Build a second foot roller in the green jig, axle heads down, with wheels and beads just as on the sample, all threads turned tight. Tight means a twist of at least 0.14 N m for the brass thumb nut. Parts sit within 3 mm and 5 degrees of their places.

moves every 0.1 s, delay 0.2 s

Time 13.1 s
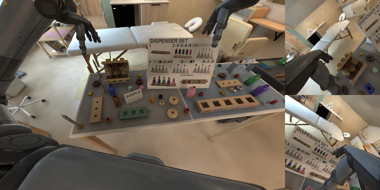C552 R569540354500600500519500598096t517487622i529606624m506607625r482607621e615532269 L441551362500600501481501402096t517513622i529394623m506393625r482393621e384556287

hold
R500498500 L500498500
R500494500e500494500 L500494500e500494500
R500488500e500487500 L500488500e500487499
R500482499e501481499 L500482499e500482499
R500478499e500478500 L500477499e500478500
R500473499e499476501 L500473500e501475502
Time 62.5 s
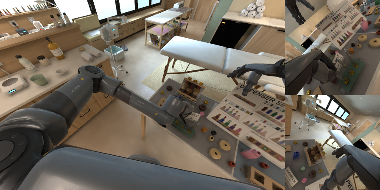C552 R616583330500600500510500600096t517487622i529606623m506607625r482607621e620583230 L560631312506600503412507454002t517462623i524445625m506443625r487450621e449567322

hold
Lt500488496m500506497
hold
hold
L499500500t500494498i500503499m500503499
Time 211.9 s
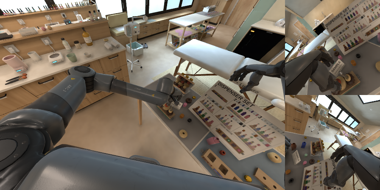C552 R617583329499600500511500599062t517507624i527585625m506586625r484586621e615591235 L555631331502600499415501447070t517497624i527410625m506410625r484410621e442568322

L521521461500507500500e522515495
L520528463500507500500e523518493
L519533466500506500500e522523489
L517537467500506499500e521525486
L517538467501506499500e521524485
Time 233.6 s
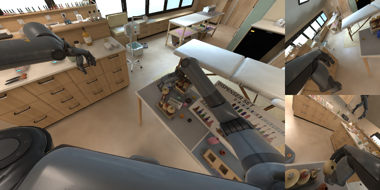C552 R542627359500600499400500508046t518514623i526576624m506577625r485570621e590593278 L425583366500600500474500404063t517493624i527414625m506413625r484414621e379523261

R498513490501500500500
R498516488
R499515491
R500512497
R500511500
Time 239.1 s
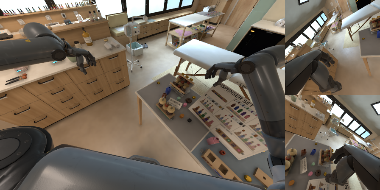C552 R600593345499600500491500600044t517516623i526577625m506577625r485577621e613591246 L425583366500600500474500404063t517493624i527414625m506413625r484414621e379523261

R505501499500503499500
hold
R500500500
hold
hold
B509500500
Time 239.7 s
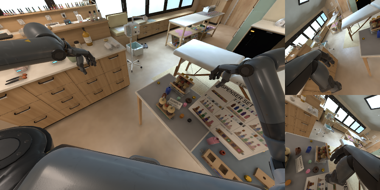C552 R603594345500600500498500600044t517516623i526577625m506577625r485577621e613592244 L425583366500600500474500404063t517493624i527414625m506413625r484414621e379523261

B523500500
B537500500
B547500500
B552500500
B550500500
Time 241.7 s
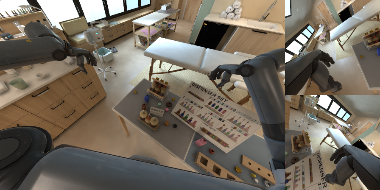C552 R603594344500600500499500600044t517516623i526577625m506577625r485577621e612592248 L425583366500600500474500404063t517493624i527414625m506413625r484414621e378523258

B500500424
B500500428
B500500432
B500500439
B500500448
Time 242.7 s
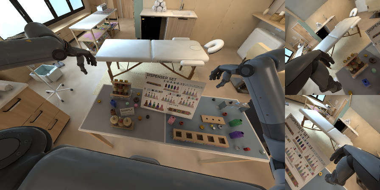C552 R603594344500600500499500600044t517516623i526577625m506577625r485577621e613592244 L425583366500600500474500404063t517493624i527414625m506413625r484414621e379523261

hold
hold
hold
hold
R502500500
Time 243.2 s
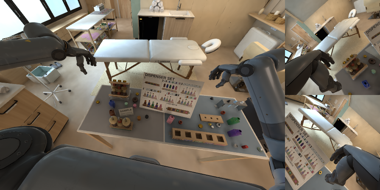C552 R603594345500600500498500600044t517516623i526577625m506577625r485577621e613591244 L425583366500600500474500404063t517493624i527414625m506413625r484414621e380523261

R506501501500503500500
R512503502500506500500
R523506503500510500500
R533509505500515500500
R539510506500518500500
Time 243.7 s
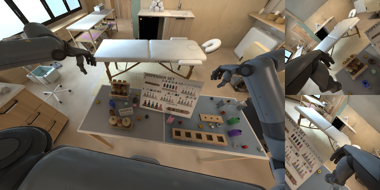C552 R611596346500600499510501599044t517516623i526577625m506577625r485577621e613591244 L425583366500600500474500404063t517493624i527414625m506413625r484414621e380523261

R540511506500518500500
R540511506500519500500
R539512506500519499500
R537514504500519499500
R535517502501519499500
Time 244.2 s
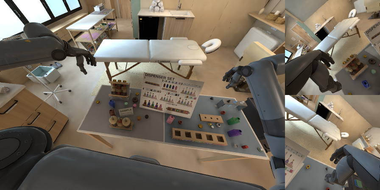C552 R633602349499600499544501590044t517516623i526577625m506577625r485577621e613591245 L425583366500600500474500404063t517493624i527414625m506413625r484414621e379523261

R533521500501519499500
R531525497500519499500
R528528495500518500500
R525531493500518500500
R522535491500519499500
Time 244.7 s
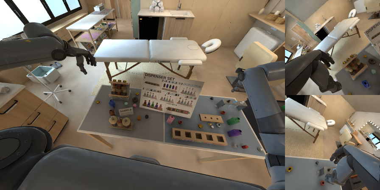C552 R648614347499600499570501571044t517516623i526577625m506577625r485577621e611593246 L425583366500600500474500404063t517493624i527414625m506413625r484414621e379523261

R520537489500519499500
R517540486500519499500
R515543484500519499500
R515545484500518500500
R515545484500518500500e492508500
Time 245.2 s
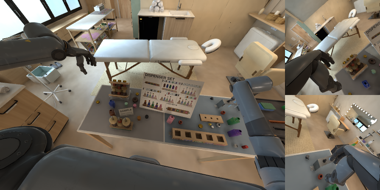C552 R659635340500600499591501541044t517516623i526577625m506577625r485577621e607599246 L425583366500600500474500404063t517493624i527414625m506413625r484414621e379523261

R514546484500519499500
R513544484500518499500
R509538489501512500500
R504530495500505500500
R501516498500502499500
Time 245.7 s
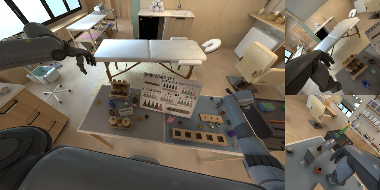C552 R666661332499600499599501510044t517516623i526577625m506577625r485577621e601603248 L425583366500600500474500404063t517493624i527414625m506413625r484414621e379523261

hold
hold
R500500500
hold
hold
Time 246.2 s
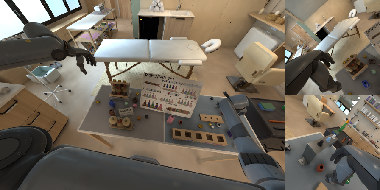C552 R666663332500600499600500509044t517516623i526577625m506577625r485577621e601604249 L425583366500600500474500404063t517493624i527414625m506413625r484414621e379523261

hold
R500502503
R499505507
R498510512
R498515515
R498518512
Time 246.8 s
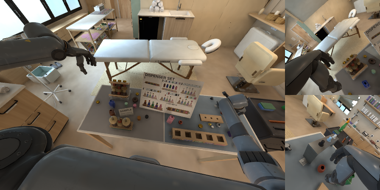C552 R666665334500600500600500509044t517516623i526577625m506577625r485577621e599603253 L425583366500600500474500404063t517493624i527414625m506413625r484414621e379523261

R499518505
R500513501
R500508499
hold
R500501500
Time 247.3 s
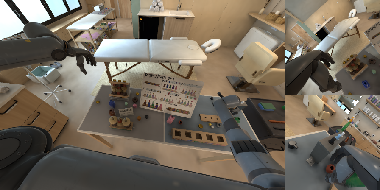C552 R666674338500600499600500509044t517516623i526577625m506577625r485577621e596602260 L425583366500600500474500404063t517493624i527414625m506413625r484414621e379523261

hold
R500500500t500506500i499495500m500494500r501494500
Rt500511500i499489500m500489500r501489500
Rt500512500i499488500m500488500r501488500
Rt500511500i499488500m500488500r501488500
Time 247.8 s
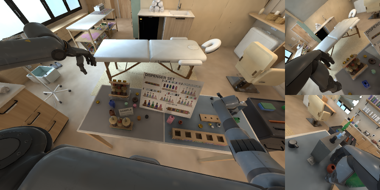C552 R666674338500600499600500509039t517519624i526574625m506574625r485574621e596602260 L425583366500600500474500404063t517493624i527414625m506413625r484414621e379523261

Rt500508500i499495500m500495500r500495500
Rt500500499i500499499m500500499r500495500
Rt501505498i500499499m500500499
Rt501509497i500496498m500498498
Ri500495499m500497499
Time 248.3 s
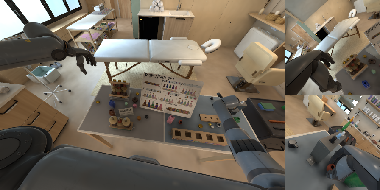C552 R666674338500600499600500509023t517526624i525565625m506566625r486561621e596602260 L425583366500600500474500404063t517493624i527414625m506413625r484414621e379523261

Rt500506499m500496499r500499500
Ri500496499
hold
Rm500497499
R500496500
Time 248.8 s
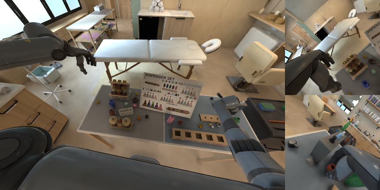C552 R666674337500600499600500509021t517527623i525564624m506566625r486559621e596602260 L425583366500600500474500404063t517493624i527414625m506413625r484414621e379523261

R500490500
R500481500
R500469500
R500461500
R500457500t501508498e512495490
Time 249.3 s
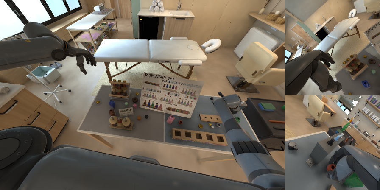C552 R666668338500600500600500509021t516527623i525564624m506566625r486559621e598602257 L425583366500600500474500404063t517493624i527414625m506413625r484414621e379523261

R496459499500499501500t501509498i500496499
R491462499499497500500t502510498i500495499m500496499
R483468498499494500500
R475474497500492501500t501510498
R465482495500489501500
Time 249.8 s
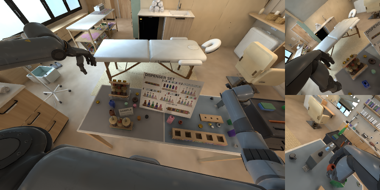C552 R661644337501600500599499514021t517528623i525564625m506566625r486559621e603601250 L425583366500600500474500404063t517493624i527414625m506413625r484414621e379523261

R456489494499487500500
R450493494499485500500
R447495494500484501500e496509476
R445496493500483501500e496507477
R446497492499483501500e494506480
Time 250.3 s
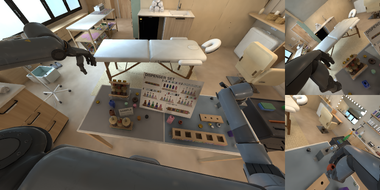C552 R641638335501600500593499535021t517528623i525564625m506566625r486559621e601607237 L425583366500600500474500404063t517493624i527414625m506413625r484414621e379523261

R446497493499483501500e494506483
R445497493500483501500e494505485
R445496493500483501500e495505488
R445496493500483500500e495504491
R445497493500483500500e495503493
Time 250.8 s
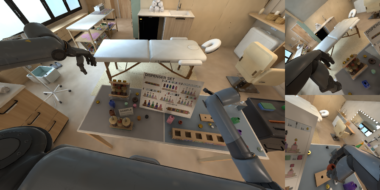C552 R608635331501600500575500566021t517528623i525564625m506566625r486559621e598610228 L425583366500600500474500404063t517493624i527414625m506413625r484414621e379523261

R446496493499484501500e496502496
R446496493499484501500
R446496493500483501500
R446496493500483501500
R446496493500483501500
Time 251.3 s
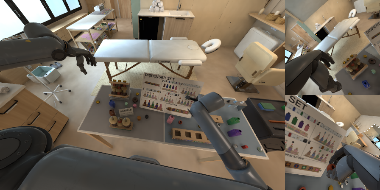C552 R581633328501600499554500584021t517528623i525564625m506566625r486559621e595612226 L425583366500600500474500404063t517493624i527414625m506413625r484414621e379523261

R446495493500484501500t501508498
R446495493500484500500t501509498m500495498e495503514
R447495493500483500500
R447496493499483501500
R447496493499483501500
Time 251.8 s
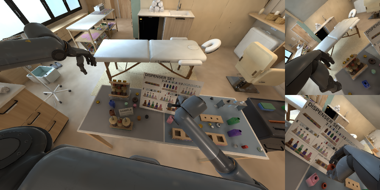C552 R551631325501600500525500597021t517528623i525564625m506566625r486559621e592614232 L425583366500600500474500404063t517493624i527414625m506413625r484414621e379523261

R446496493500483501500
R446496493500484501500t500508498i500495499m500496499
R446495492500484501500t501509498
R446495493500483500500t500508498e482501526
R447496493500483500500t501509498e481500527
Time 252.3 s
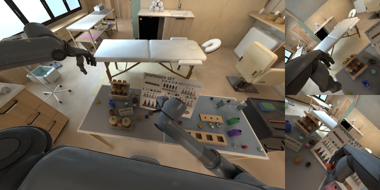C552 R521629321501600500493500600021t517528623i525564625m506566625r486559621e583616243 L425583366500600500474500404063t517493624i527414625m506413625r484414621e379523261

R447496493499484501500m500495498e478500525
R447495493499484501500
R447495492500483501500
R447496492500483501500e479492529
R457502494500487501500e488488528
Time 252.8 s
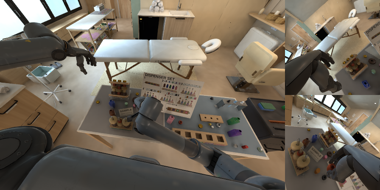C552 R488626317501600499459501591021t517528623i525564625m506566625r486559621e570616258 L425583366500600500474500404063t517493624i527414625m506413625r484414621e379523261

R476512497500493501500e497494513
R492514499500497501500
R499508500t501508498m500496498
hold
hold
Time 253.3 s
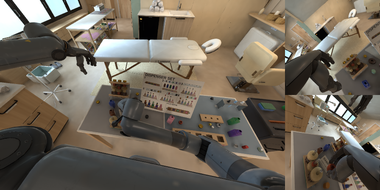C552 R475629316501600499447501585021t517528623i525564625m506566625r486559621e567613265 L425583366500600500474500404063t517493624i527414625m506413625r484414621e380523261

Rt500506499i500497499m500497499
hold
R501500500
hold
hold
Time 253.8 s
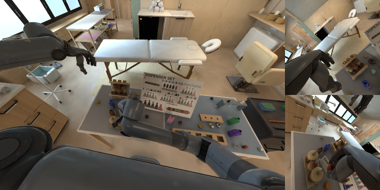C552 R475630316500600499447501585021t517527624i525564625m506566624r486559621e567613265 L425583366500600500474500404063t517493624i527414625m506413625r484414621e380523261

hold
hold
R497504498
R495509495
R494512494
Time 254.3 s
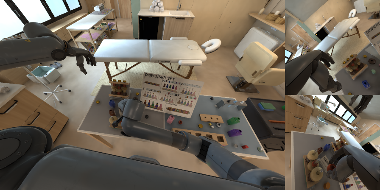C552 R475630316500600499448501585021t516527624i525564625m506566624r486559621e567613265 L425583366500600500474500404063t517493624i527414625m506413625r484414621e379523261

R495513495
R497512496
R500511499
R501510500
R500511500
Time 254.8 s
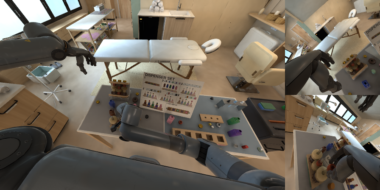C552 R473637314500600500448501585021t516527624i525564625m506566624r486559621e567614262 L425583366500600500474500404063t517493624i527414625m506413625r484414621e379523261

R500517500
R501523500
R500520500
R500514500
R500508500
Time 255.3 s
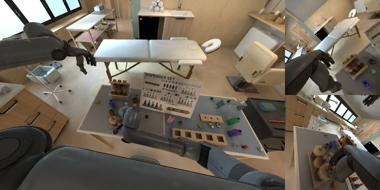C552 R473646314500600499448501585021t516527624i525564625m506566624r486559621e568615260 L425583366500600500474500404063t517493624i527414625m506413625r484414621e379523261

hold
Rt501508498
Rt502509498i500496499
R501501500t501507498i500497499
Rt500502500i500499500m500499500
Rt499499500i500501500m500501500r500501500
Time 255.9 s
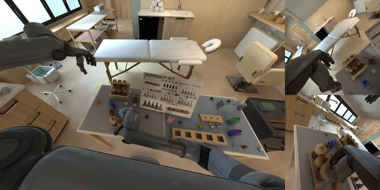C552 R473648314500600500447500585021t517527623i525564625m506566624r486559621e568616259 L425583366500600500474500404063t517493624i527414625m506413625r484414621e379523261

Rt500498500i500501500m500502500r500502500
Rt500498500i500502500m500502500r500503500
Rt500497500i500503500m500503500r500503500
Rt500495500i501507500m500505500r499507500
Rm500505500r499510500
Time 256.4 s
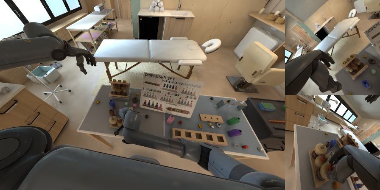C552 R473648313500600499447501585025t517525624i525566625m506568624r486561621e568616259 L425583366500600500474500404063t517493624i527414625m506413625r484414621e379523261

Rr499510500
Rt500499500i500502500
R500499500
R500493500
R500485500
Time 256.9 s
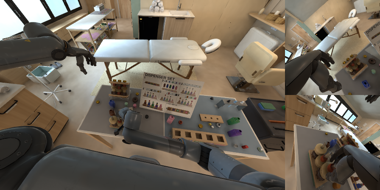C552 R473648313500600500447501585036t516520624i526573625m506573625r485573621e568616259 L425583366500600500474500404063t517493624i527414625m506413625r484414621e379523261

R499473500
R501463501t500498500i500503500m500503500r500502500e497494512
R513469509t500496500i500504500m500504500r500504500
R526482518500501500500
R536492525
